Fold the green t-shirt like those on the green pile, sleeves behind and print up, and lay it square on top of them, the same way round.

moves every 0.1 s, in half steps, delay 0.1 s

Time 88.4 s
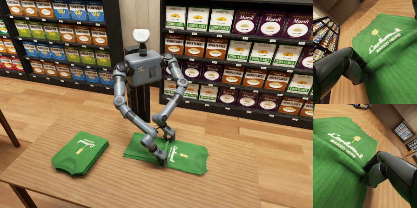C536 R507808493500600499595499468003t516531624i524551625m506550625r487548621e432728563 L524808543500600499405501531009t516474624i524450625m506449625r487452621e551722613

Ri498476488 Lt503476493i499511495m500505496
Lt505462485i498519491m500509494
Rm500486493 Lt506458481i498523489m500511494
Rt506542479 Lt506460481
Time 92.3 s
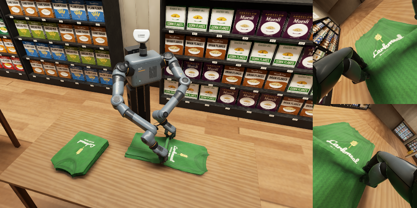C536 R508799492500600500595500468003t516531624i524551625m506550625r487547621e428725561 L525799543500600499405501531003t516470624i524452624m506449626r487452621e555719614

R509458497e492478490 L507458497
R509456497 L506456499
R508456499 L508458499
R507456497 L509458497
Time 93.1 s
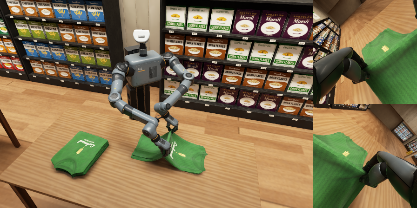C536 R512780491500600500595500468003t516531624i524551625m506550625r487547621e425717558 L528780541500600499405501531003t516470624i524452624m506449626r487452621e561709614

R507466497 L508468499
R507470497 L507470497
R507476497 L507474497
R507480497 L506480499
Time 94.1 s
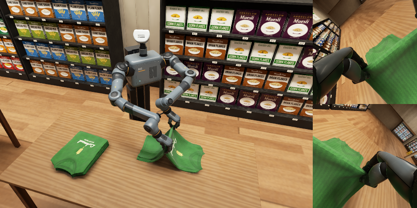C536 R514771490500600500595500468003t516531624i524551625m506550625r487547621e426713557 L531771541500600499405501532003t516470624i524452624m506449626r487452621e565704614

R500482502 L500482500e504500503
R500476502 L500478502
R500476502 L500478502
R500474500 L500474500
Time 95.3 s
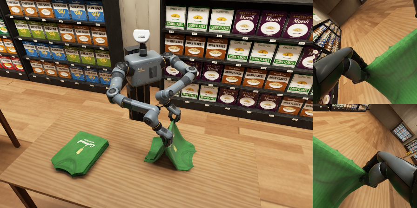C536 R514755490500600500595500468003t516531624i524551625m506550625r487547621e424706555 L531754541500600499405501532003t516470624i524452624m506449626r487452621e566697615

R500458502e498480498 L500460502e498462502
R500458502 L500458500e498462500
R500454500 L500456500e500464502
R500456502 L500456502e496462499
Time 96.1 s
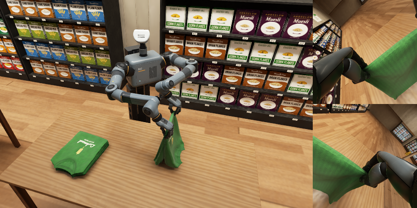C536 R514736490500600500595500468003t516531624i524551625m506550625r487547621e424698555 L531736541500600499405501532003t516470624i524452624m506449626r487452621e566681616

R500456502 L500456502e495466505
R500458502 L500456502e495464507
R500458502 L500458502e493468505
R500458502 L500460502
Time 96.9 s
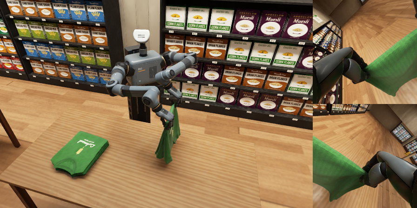C536 R514718490500600500595500468003t516531624i524551625m506550625r487547621e426690554 L531718541500600500405500532003t516470624i524452624m506449626r487452621e563667618

R500464502 L500466502e493478507
R500468500 L500468500e490474508
R500472500 L500472500e491476506
R500472502 L500474502
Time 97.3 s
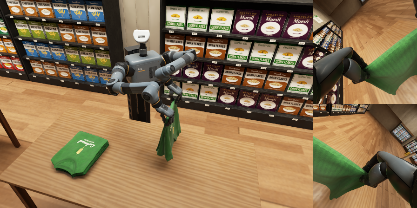C536 R514711490500600500595500468003t516531624i524551625m506550625r487547621e428687554 L531711541500600499405501532003t516470624i524452624m506449626r487452621e562661620

R500476502 L500474502
R500478502 L500476500
R500480502 L500480500
R500488500
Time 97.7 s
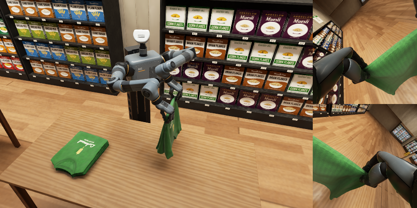C536 R514705490500600500595500468003t516531624i524551625m506550625r487547621e429684555 L531705541500600499405500532003t516470624i524452624m506449626r487452621e561658620

L498496502
hold
hold
hold
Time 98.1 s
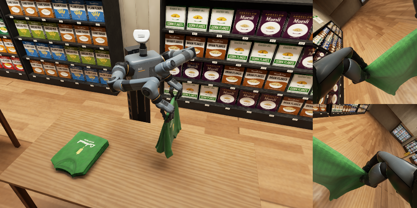C536 R514704490500600500595500468003t516531624i524551625m506550625r487547621e429683555 L531704541500600499405500532003t516470624i524452624m506449626r487452621e560658621

hold
hold
hold
hold
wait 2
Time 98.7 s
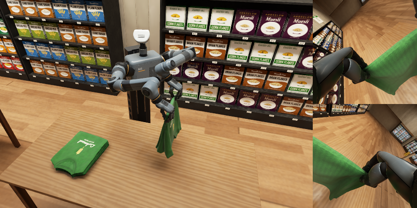C536 R514704490500600500595500468003t516531624i524551625m506550625r487547621e429683555 L531704541500600499405501532003t516470624i524452624m506449626r487452621e560658621

B500500497
B500500489
B500500479
B500500468
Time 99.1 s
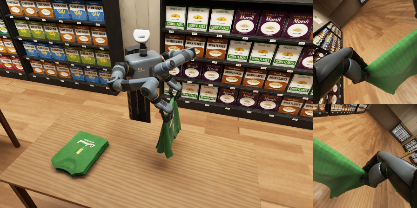C536 R511704489500600499594500466003t516531624i524551625m506550625r487547621e428684555 L529704540500600499406500534003t516470624i524451624m506449626r487452621e560658620

R494498499 L494500499 B500500460
B500500452
R494498501m500485492 B500500446
L498498502 B500500440
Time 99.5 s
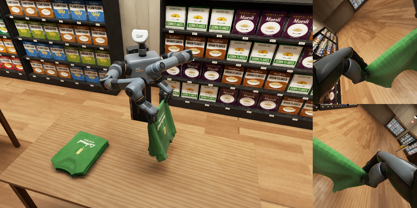C536 R486704485500600500589500455003t516531624i524551625m506550626r487547621e415683560 L511704533500600499411500545003t516470624i524451624m506449626r487452621e553658609

B500500434
B500500429
B500500424
B500500421
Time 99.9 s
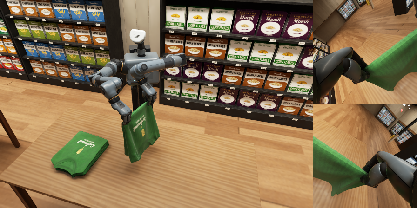C536 R448704485500600500578500437003t515531624i524551625m506551626r487547621e394683573 L482704527500600499422500563003t517470624i524451624m506449626r487452621e539658593

R498498502 L498498502 B500500419
B500500419
B500500419
B500500420
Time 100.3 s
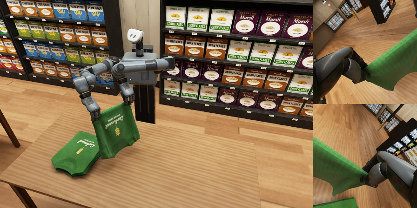C536 R403704495500600500560500420003t514532624i524551625m506551626r487547621e373684593 L446704528500600499440500580003t517469624i524451624m506449626r487452621e518658578

B500500423
B500500426
B500500431
B500500436
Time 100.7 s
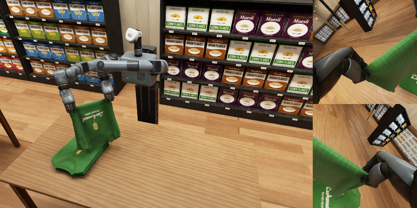C536 R364704515500600500541500409003t513532623i524551625m506551626r487547621e357683618 L413704537500600499460501591003t517469624i524451624m506449626r487452621e495658569

L504498501 B500500443
R504498501 B500500451
L504500499 B500500459
R504500499 B500500467
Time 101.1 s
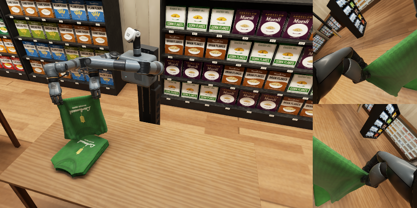C536 R339704535500600500525500403003t512532623i524551625m506551626r487547621e349684638 L392704548500600499475501597003t518469624i524451625m506449626r487452621e476658566

R505500497 B500500475
B500500484
R505498497 L505498497
B507500500
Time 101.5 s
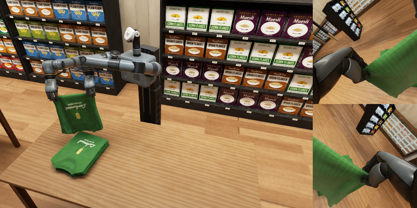C536 R331704543500600500518500402003t512532623i524550625m506552627r487547621e347684648 L383704553500600499482501598003t518469624i524451625m506449626r487452621e468658565

B520500501
B533500501
B542500501
B546500501
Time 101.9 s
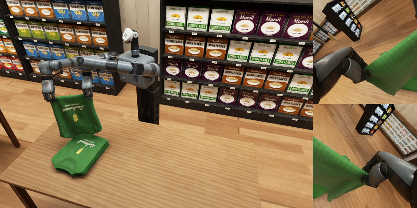C536 R327703535499600499518499402003t512532623i524550625m506552627r487547621e343684642 L379703545499600499482501598003t518469624i524451625m506449626r487452621e464658559

B542500500
B533500500
B521500500
hold
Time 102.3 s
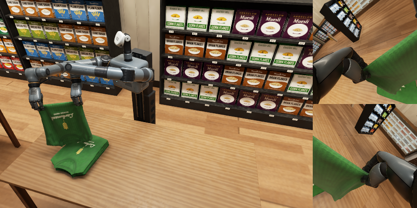C536 R315705519500600500518500402003t512532623i524550625m506552627r487547621e333684627 L368705528500600500482500598003t518469624i524451625m506449626r487452621e454658544

hold
hold
hold
hold
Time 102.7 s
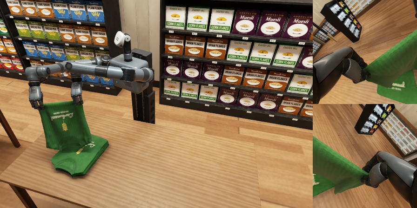C536 R316703521499600499518500402003t512532623i524550625m506552627r487547621e331684626 L369703531499600499482501598003t518469624i524451625m506449626r487452621e453657542

hold
hold
hold
hold
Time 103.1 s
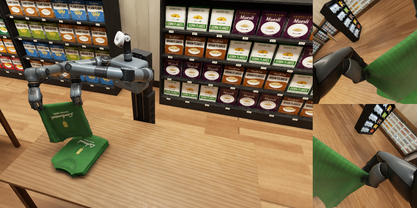C536 R315705519500600500518500402003t512532623i524550625m506552627r487547621e331684625 L368705528500600500482500598003t518469624i524451625m506449626r487452621e452658542

hold
R502498502 L504498503
hold
hold
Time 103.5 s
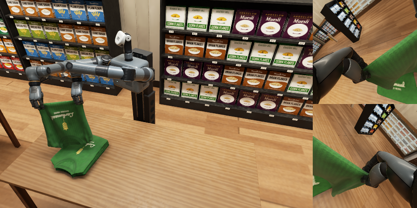C536 R316704520499600500518500402003t512532623i524550625m506552627r487547621e331684625 L369704530500600499482501598003t518469624i524451625m506449626r487452621e452658542

hold
L502498502
hold
hold
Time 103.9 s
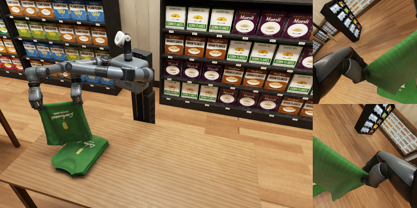C536 R316704520500600500518500402003t512532623i524550625m506552627r487547621e331684625 L369704529500600499482501598003t518469624i524451625m506449626r487452621e453658542

hold
hold
hold
hold
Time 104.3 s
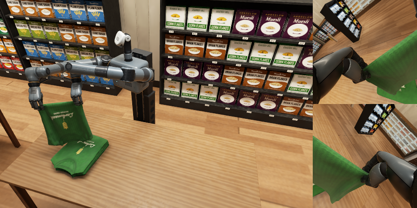C536 R315704520500600500518500402003t512532623i524550625m506552627r487547621e331684625 L368704529500600499482500598003t518469624i524451625m506449626r487452621e452658542

hold
hold
hold
hold
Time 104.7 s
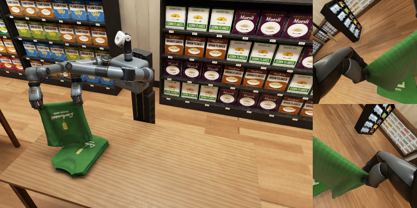C536 R316704520500600500518500402003t512532623i524550625m506552627r487547621e331684625 L369704530500600499482501598003t518469624i524451625m506449626r487452621e452658542

hold
hold
hold
hold
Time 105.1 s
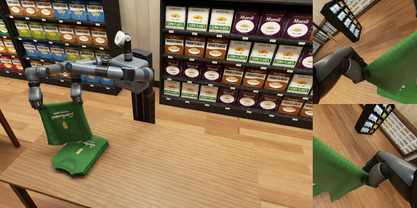C536 R316704520500600500518500402003t512532623i524550625m506552627r487547621e331684625 L369704529500600499482501598003t518469624i524451625m506449626r487452621e452658542

hold
hold
hold
hold
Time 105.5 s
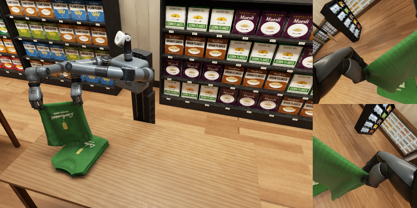C536 R316704520500600500518500402003t512532623i524550625m506552627r487547621e331684625 L369704529500600499482501598003t518469624i524451625m506449626r487452621e452658542

hold
hold
hold
hold
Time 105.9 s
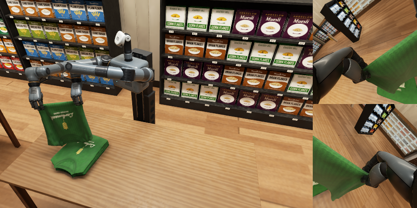C536 R316704520500600500518500402003t512532623i524550625m506552627r487547621e331684625 L369704529500600499482501598003t518469624i524451625m506449626r487452621e452658542

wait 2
R502498498 L500500498
R501498496498502500500 L501500496500502500500
R499498494 L500500490498504500500
R497500491496504499500 L499498482496504499500
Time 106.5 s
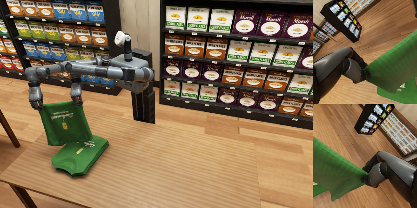C536 R316704519500600499518499402003t512532623i524550625m506552627r487547621e332684625 L368704529500600499482501598003t518469624i524451625m506449626r487452621e453658542

R499500486494506499500 L498498475494506499500
R495500483492508499500 L497500471492508501500
R495498481492508499500 L498500465492508501500
R496500479490508498500 L498500457490510498500
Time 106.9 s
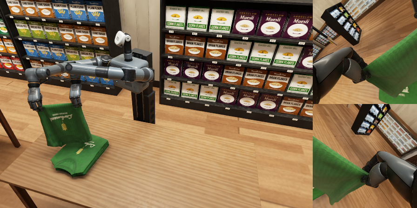C536 R315704516501600495513495401003t512532623i524550625m506552627r487547621e332684624 L368704524500600495487505599003t518469624i524450625m506449626r487452621e453658542

R497500473488510500500 L496500453490510498500
R495502471488512500500 L497500451488512500500
R494500468488514500500t510542480 L495500446487514502500
R494500468488514500500 L496500442487514502500
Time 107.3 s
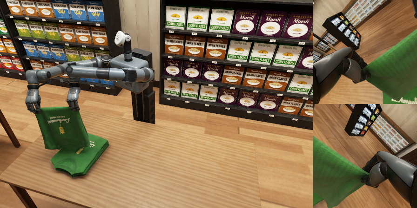C536 R314704510501599487506487401003t512532623i524550625m506552627r487547621e333686623 L367704513501599487495513599003t518469624i524450625m506449626r487452621e455659541

R496500467486514501500 L495500440486514501500
R496502465486514501500 L493502438486514501500
R494500464484514501500i498475487 L493502436486514501500
R495500462484514501500 L493500436483516503500
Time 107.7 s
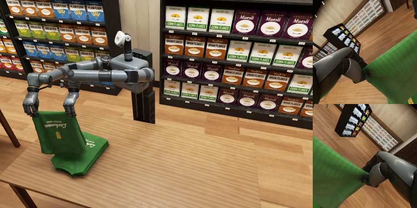C536 R313705502499597478495477403002t511533623i524550625m506553627r487547621e334688620 L366705499499597477505523597003t518469624i524450625m506449626r487452621e458660539

R499502463485516503500 L493500436483516503500
R499502463485516503500 L494500434485516503500
R499502461483516503500 L494500434485514503500
R497502463485516503500 L493500436485514505500
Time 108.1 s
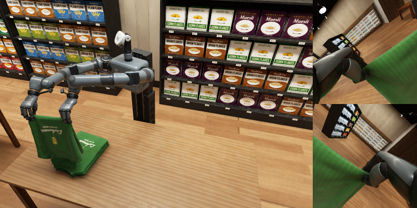C536 R312705494494594467484466407002t510533623i524550625m506553627r487547621e336690617 L364705485494594467516534593003t518468624i524450625m506449626r487452621e460662537

R498502465485514503500 L491502439485516505500
R498500467485514503500 L490500441487514506500
R499502469487512504500 L492500446487512504500
R501500470489512506500 L493500450487512504500
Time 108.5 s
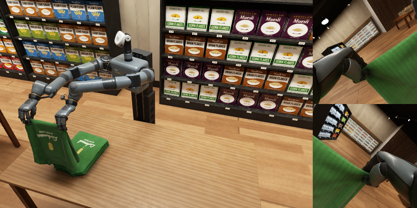C536 R311705485488590458475456414002t510533623i524550625m506554628r487547621e340693613 L362705470488590458525544587003t518468624i524450625m506449626r487452621e461666535

R499500471489512504500 L492502454489512506500
R500500476489510504500 L493502458491512506500
R502500478491508504500 L494500464491510504500
R501500482493508503500 L495498469493508503500
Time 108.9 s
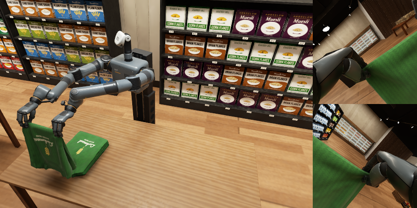C536 R311705478482586452469449420002t510533623i524550625m506554628r487547621e344695608 L361706459481586452531551580003t518468624i524450625m506449626r487452621e461669534

R501500486493506503500 L496498475493506503500
R500500490495504503500 L497498481495504503500
R501500494496504501500 L498500487498504502500
R501496496 L499500494498502502500
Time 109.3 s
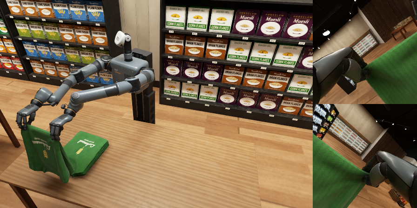C536 R311706475478583450467445423002t509534623i524550625m506554628r487547621e348696604 L360706453478583449534555576003t519468624i524450625m506449626r487452621e460671533

R500498498 L500498498
R500498500500500502500
hold
hold
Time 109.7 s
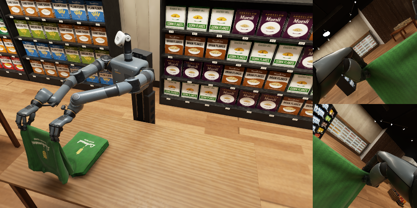C536 R311706474477583449466444425002t509534623i524550625m506554628r487547621e349696604 L359706452477583449534556576003t519468624i524450625m506449626r487452621e460672533

hold
hold
R502498502
L502498502
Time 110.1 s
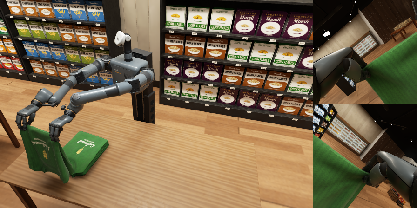C536 R311706474477583449466444425002t509534623i524550625m506554628r487547621e349696604 L359706452477583449534556576003t519468624i524449625m506449626r487452621e460672533

hold
hold
hold
L500498500
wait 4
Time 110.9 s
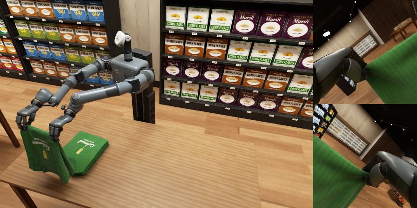C536 R311706474477583449466444425002t509534623i524550625m506554628r487547621e349696604 L359706452477583449534556576003t519468624i524449625m506449626r487452621e460672533

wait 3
R502510502500500498500 L501510504
R503522507e488508508 L503522507
R503528509502500498500e486510510 L503530507502500498500
R503532509e488516512 L503532509
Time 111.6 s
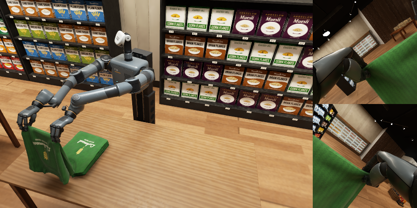C536 R311709475477583449466444424002t509534623i524550625m506554628r487547621e348697605 L360709453477583449534556576003t519468624i524449625m506449626r487452621e460672533

R502534511502500498500 L504534509502500498500
R504534511502498498500 L506532509502500498500
R508534514502498498500 L508534514502500498500
R507534518504500499500 L507536516504500499500
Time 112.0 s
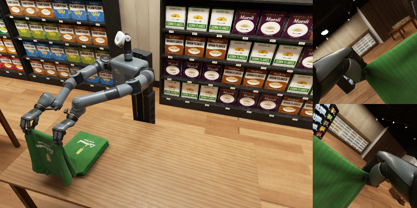C536 R312717477479584451465446423002t509534623i524550625m506554628r487547621e345701607 L361717455478584451535554577003t519468624i524449625m506449626r487452621e461674532

R507536519 L507536519505500497500
R508538522502500498500 L508536522
R510538526504500499500 L512538524502500498500
R513538529505500497500 L513540529504500499500
